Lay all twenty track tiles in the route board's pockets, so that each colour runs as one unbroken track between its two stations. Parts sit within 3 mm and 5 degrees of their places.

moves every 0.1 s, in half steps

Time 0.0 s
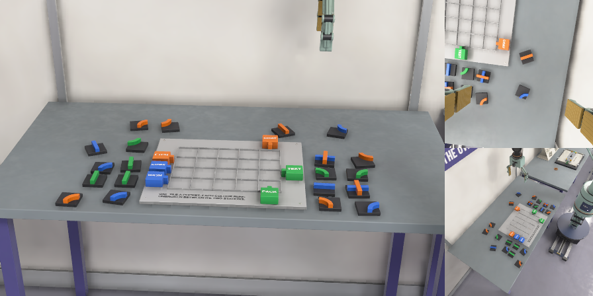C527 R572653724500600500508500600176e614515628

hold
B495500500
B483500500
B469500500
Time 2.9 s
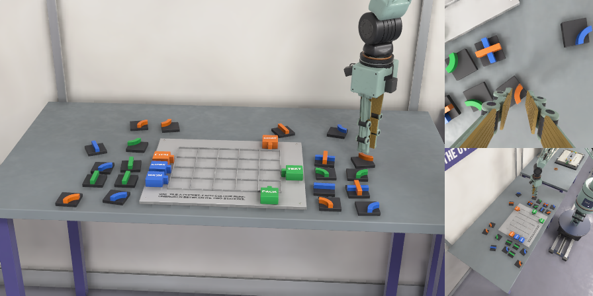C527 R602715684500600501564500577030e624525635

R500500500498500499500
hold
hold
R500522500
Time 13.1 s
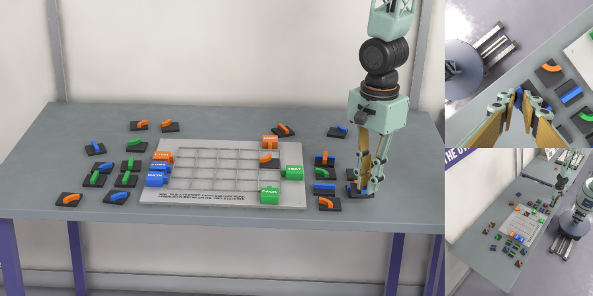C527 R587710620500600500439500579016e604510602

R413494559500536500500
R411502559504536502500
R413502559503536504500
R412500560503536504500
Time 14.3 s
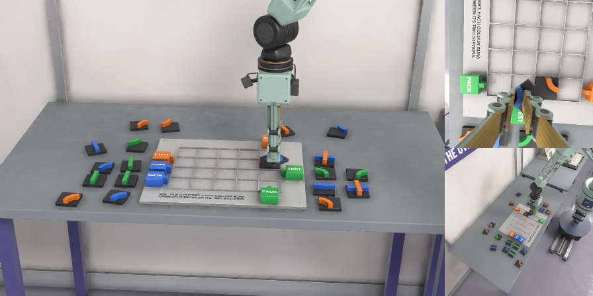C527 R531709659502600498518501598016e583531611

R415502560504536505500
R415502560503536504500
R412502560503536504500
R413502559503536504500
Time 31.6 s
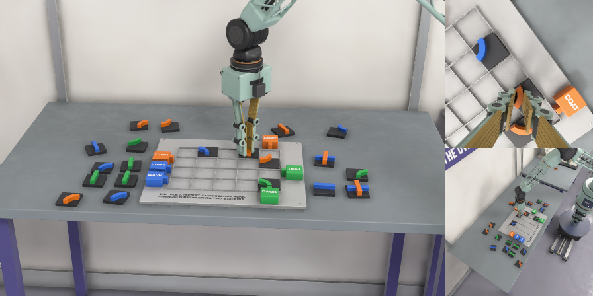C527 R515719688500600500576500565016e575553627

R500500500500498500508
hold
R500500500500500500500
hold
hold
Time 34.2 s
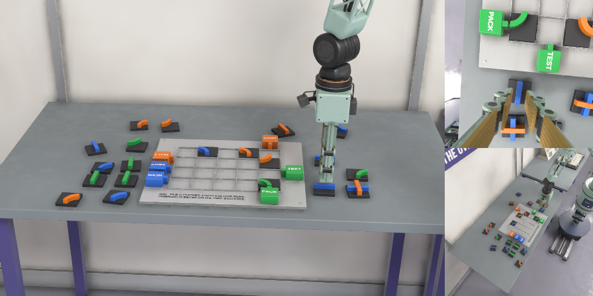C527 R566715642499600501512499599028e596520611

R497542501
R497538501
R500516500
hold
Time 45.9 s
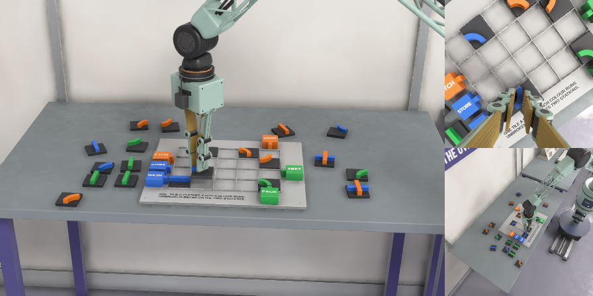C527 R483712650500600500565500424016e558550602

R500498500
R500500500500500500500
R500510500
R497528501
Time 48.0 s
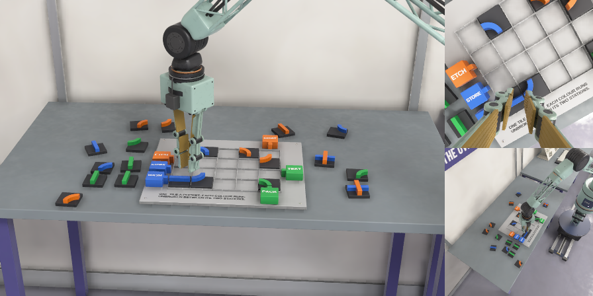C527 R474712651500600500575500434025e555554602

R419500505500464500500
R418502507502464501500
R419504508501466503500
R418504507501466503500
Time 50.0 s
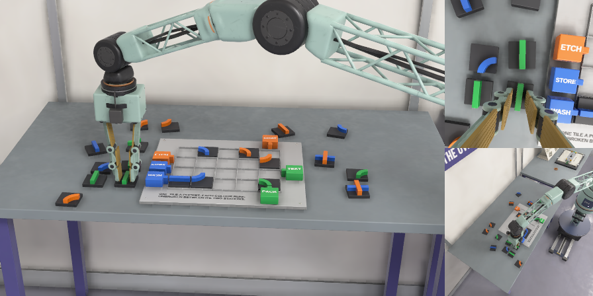C527 R433722655500600500600500490027e533603602

hold
hold
hold
R500500500500500500472
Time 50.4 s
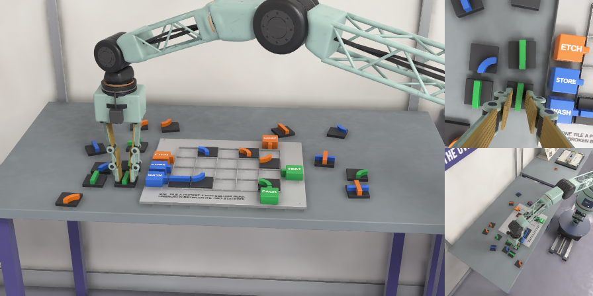C527 R433722655500600500600500490027e533602602

hold
hold
hold
hold
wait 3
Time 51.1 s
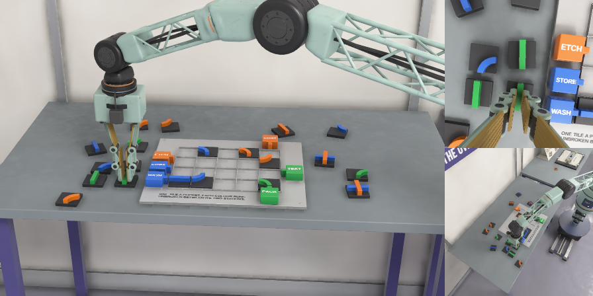C527 R433722655500600500600500490011e533603602

R500464500
R504432500500502500500
R527428496500516500500
R550460494498530499500
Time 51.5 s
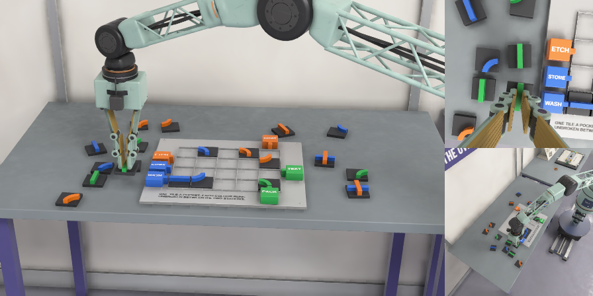C527 R434713655499600500599501488011e535592601

R566482494498536499500
R572490492499536497500
R571498489497538496500
R570498491497538496500
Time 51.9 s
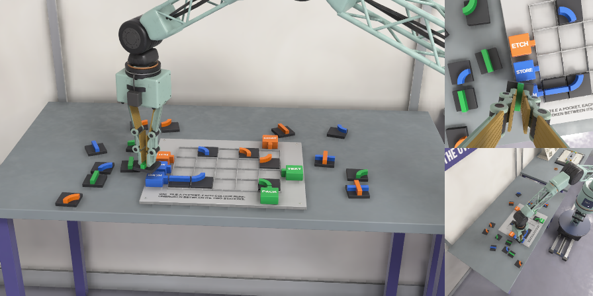C527 R450710653499600500591502458011e543572601

R572498492497536496500
R572498492499536497500
R572498492500538496500
R570498491498538495500
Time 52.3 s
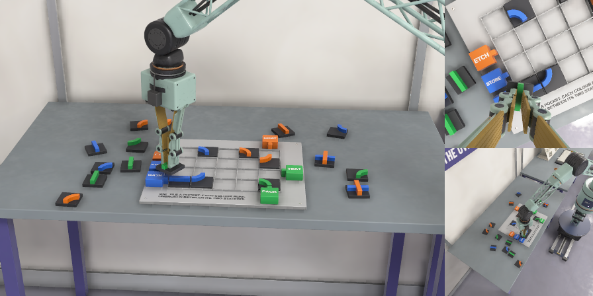C527 R466709651498600501575502434011e551559601

R570500491497538496500
R570500491497538496500
R572498492499538497500
R571498494499536497500
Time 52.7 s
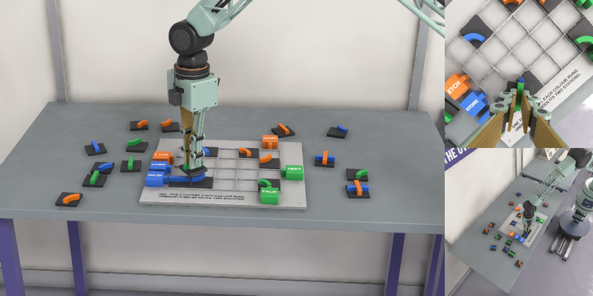C527 R481709649499600500553501415011e558548601

R570498491499536497500
R570498491497538496500
R572500492497538496500
R571500494499536497500
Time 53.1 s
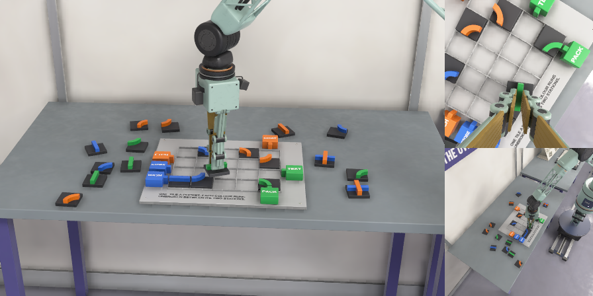C527 R496709647499600500527501404011e566540601

R570500491499536497500
R567500492499538497500
R562508494497534496500
R550514494497528496500
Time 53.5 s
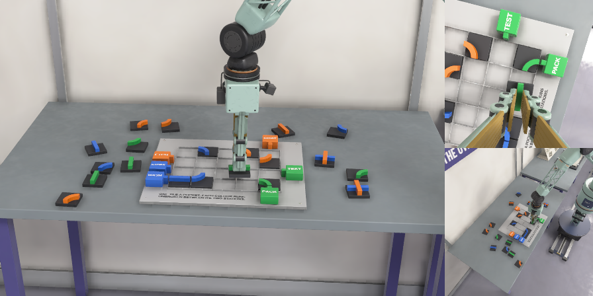C527 R511710645499600500500500400011e572534602

R527512496499516497500
R510504498500506496500
hold
hold
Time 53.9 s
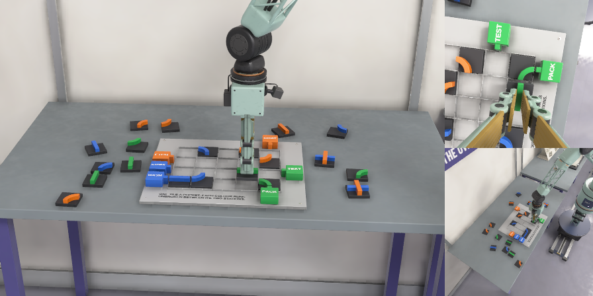C527 R515712645501600500492500400011e573534602

R499520502
R498538504501500503500
R498540504
R500524500
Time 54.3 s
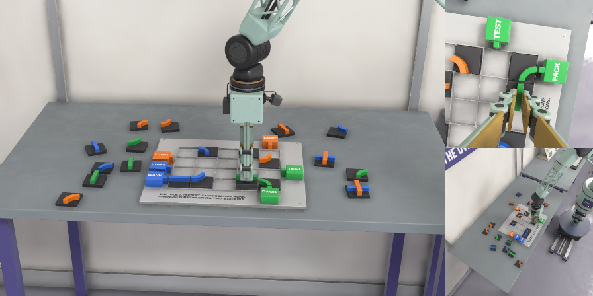C527 R514718646500600500492500400011e570538604

R500512500
R500506500500500500514
R500500500500500500509
hold
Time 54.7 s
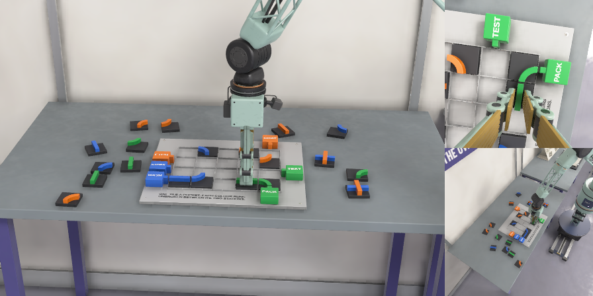C527 R514719646500600500492500400020e570539605

hold
hold
hold
R500476500
R505454498500498500500
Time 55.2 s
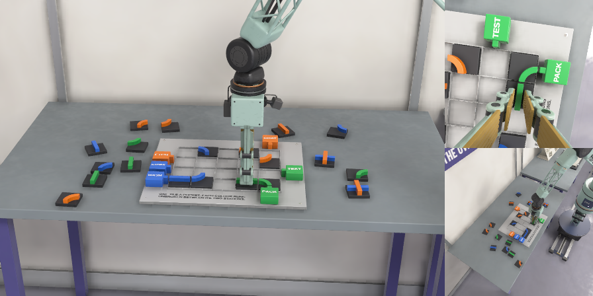C527 R514718646500600500492500400020e570537604

R539458495500486500500
R574484496500474500540
R598498494498468499500
R601498492498468499500
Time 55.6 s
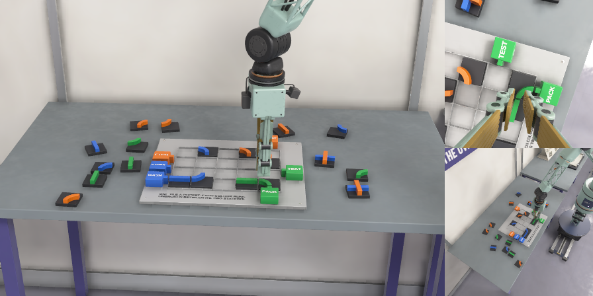C527 R528712644499600500509500400021e579529604

R601500492499468497500
R603500493499466497500
R603500493500466496500
R603500493500468496500
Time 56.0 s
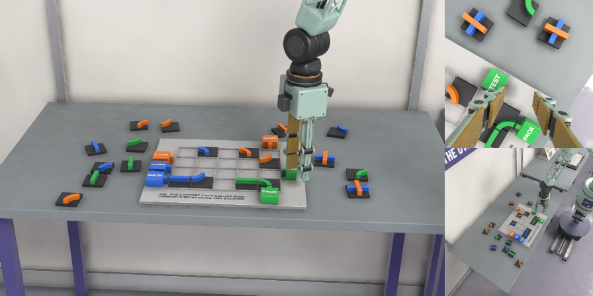C527 R550712643498600501534501406060e590522606

R602500490500468496500
R603500493499468497500
R601500492497468496500
R599502491498468495500
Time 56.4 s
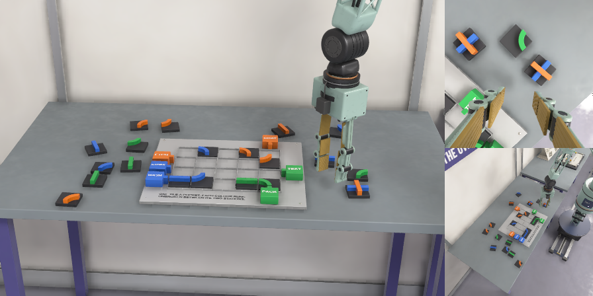C527 R573712641498600500556502417060e601517610

R588512491500470496500
R571520494500474496500
R539518498498484495500
R512506499
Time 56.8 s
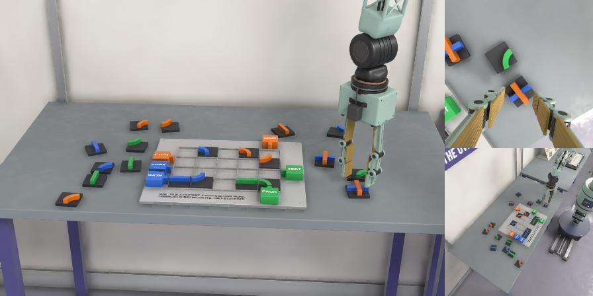C527 R588715639499600500570501429060e607517615

hold
hold
hold
hold
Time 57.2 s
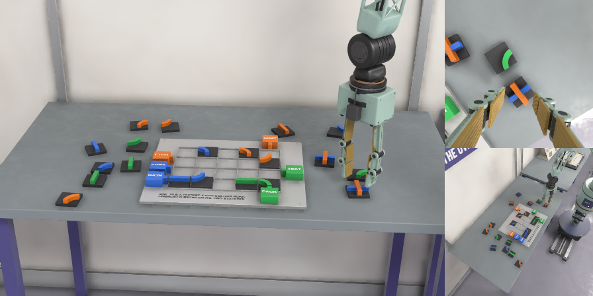C527 R588715639500600500570500429060e607517614

R501524498
R501542498
R500538500
R500516500
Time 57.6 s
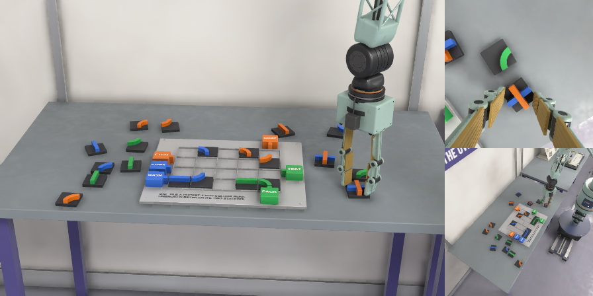C527 R588721639501600499570499429060e604522618

R500504500
hold
hold
R500500500502500501460
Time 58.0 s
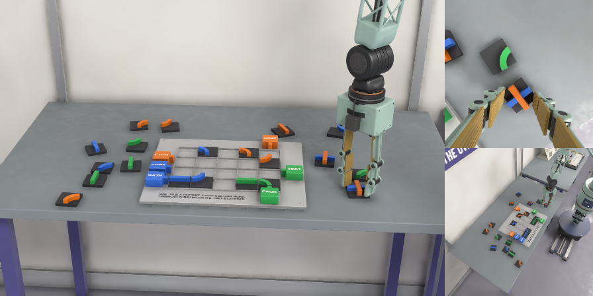C527 R588722639501600500570500429060e603522619

R500500500500500500460
R501500498500500500460
hold
R500500500500500500460
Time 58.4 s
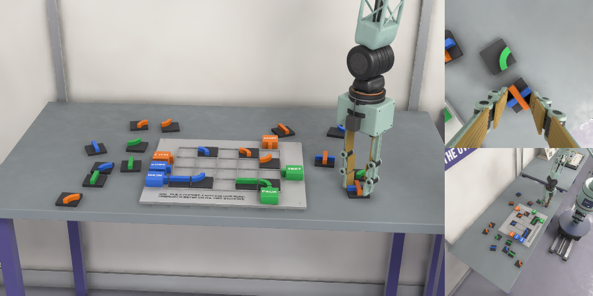C527 R588722639500600500570500429047e603522619

R500500500500500500490
R500500500500500500490
R500500500500500500490
hold
hold
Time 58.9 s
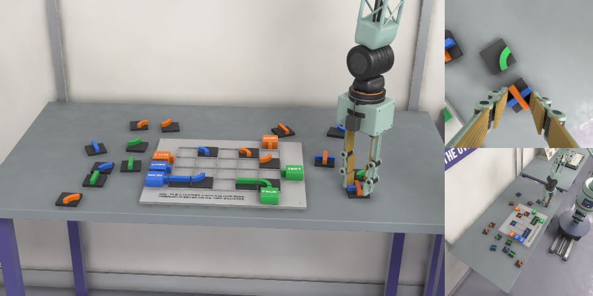C527 R588722639500600500570500429046e603522619

hold
hold
R500466500
R495434502500498500500
R469432511500484500500
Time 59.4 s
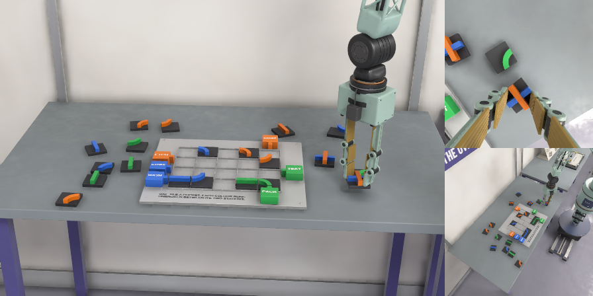C527 R587713640500600501572501430046e607517614

R438460524500470500500
R419484530496464498500
R413494534498464499500
R410502534501464503500
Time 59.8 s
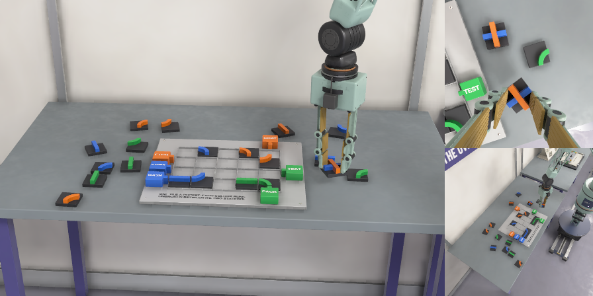C527 R569709646502600499588498452046e602517610

R411500533503464504500
R411500533502464505500
R411502533502464505500
R411502533502464505500
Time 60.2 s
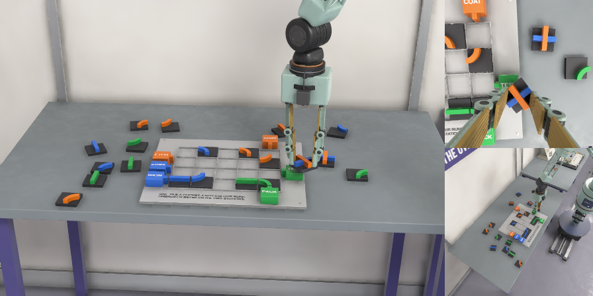C527 R550709653502600499597498477046e593523611

R413500534503464504500
R413500534501464503500
R412502531501464503500
R413502534502464505500
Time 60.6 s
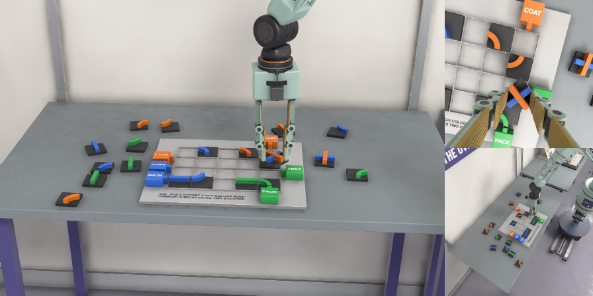C527 R531709661502600499600498505046e584530612

R413500534502464505500
R413500534502464505500
R411502533503464504500
R413502534503464504500
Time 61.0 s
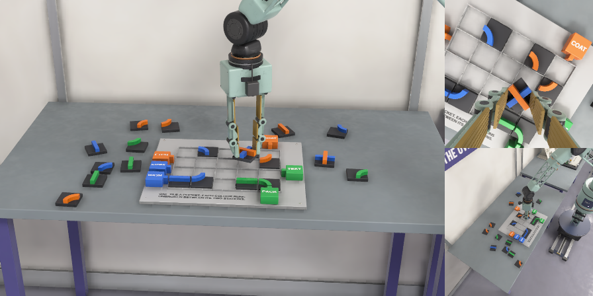C527 R512709668502600499595499532046e575540614

R411502533503464504500
R414502532503464504500
R414502532502464505500
R424510530502468505500
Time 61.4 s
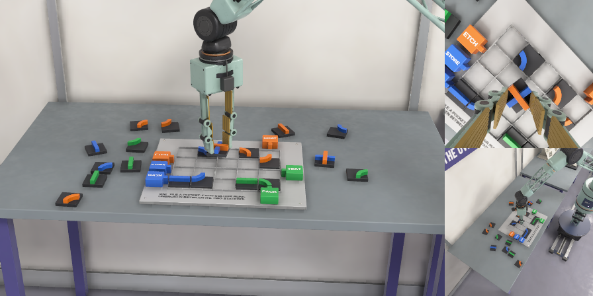C527 R494709675502600499582499557046e566552616

R438518524503472504500
R464514513503484504500
R489504503
R502498501502500505500
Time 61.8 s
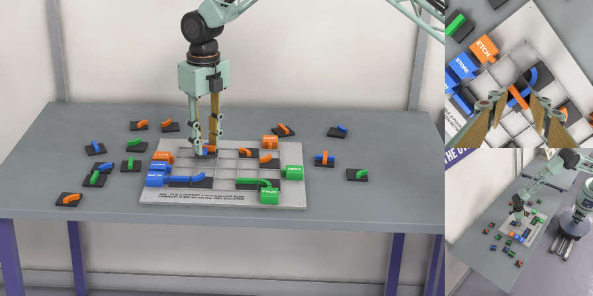C527 R487711677501600500576499565046e562560617

hold
hold
R501522498
R501540498
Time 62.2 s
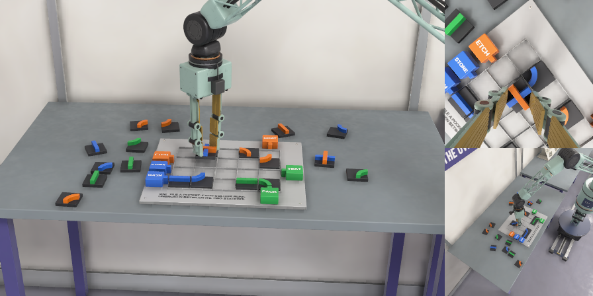C527 R487714677500600500576500565046e562559618

R500542500
R500522500
R500510500
R500508500500500500515
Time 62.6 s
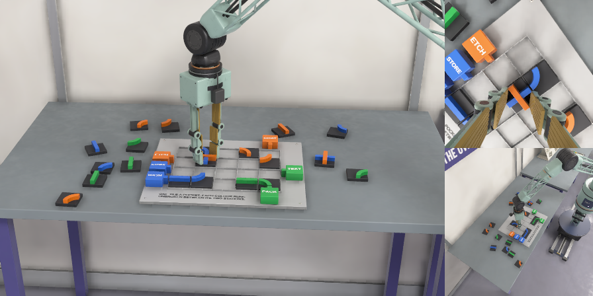C527 R487719677500600500576500565046e561563619

R500502500500500500508
R500500500
hold
hold
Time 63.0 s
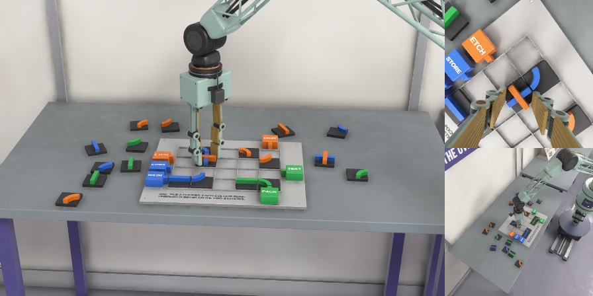C527 R487719677500600500576500565055e561563619

hold
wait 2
R500474500
R497452505500502500500
R486450527500512500500
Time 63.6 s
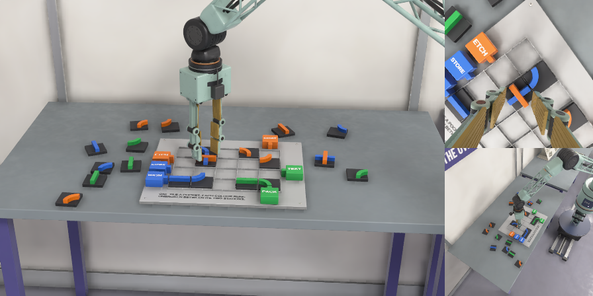C527 R487714678499600500577500564055e562560618

R474470550498524499473
R466490566498532499500
R464498569500532500500
R467504564502528501500
